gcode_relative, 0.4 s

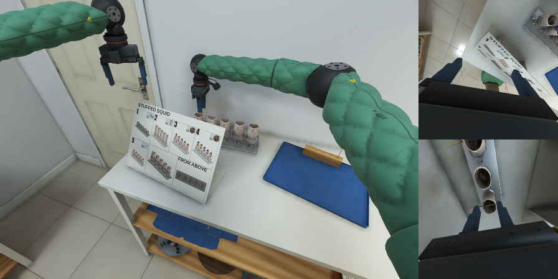R 963 41 176, 0 0 -100, -94 34 0, 37. L 806 300 374, 0 0 -100, 0 -100 0, 110. Base. Camera 153 4 638, 77 0 -63, 0 -100 0

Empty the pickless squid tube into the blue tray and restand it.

T1 G91 G1 X4.1 Y1.5 Z-0.4 A0.0 B0.0 C0.0 S54.6
T2 G91 G1 X0.0 Y-0.3 Z0.1
